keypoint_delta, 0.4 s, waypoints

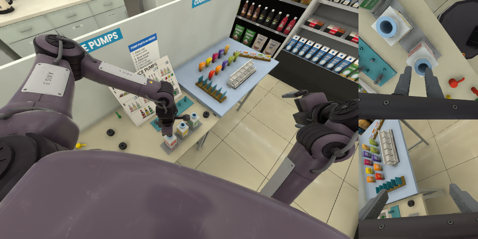R 411 389 261, 20 77 61, 44 49 -75, 110. L -53 633 289, 0 100 1, -4 1 -100, 23. Base. Camera 1581, 0 87 50, 100 0 0

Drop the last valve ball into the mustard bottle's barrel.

R499500500 L477514600511499500488500498
